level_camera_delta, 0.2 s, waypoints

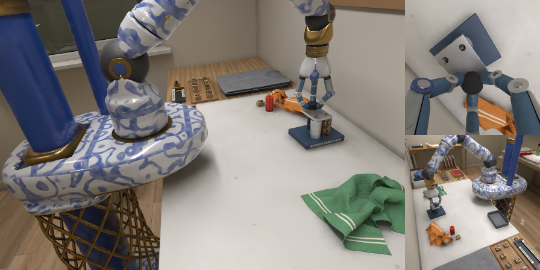R 306 351 745, 0 100 -1, -61 1 80, 25, tips 0 -22 146, 19 10 146, -17 9 146. Base. Camera 463, -6 49 87, 99 13 0

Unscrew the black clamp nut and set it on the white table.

R499498500500446501486t500512495i485489491m517492491 B500499500
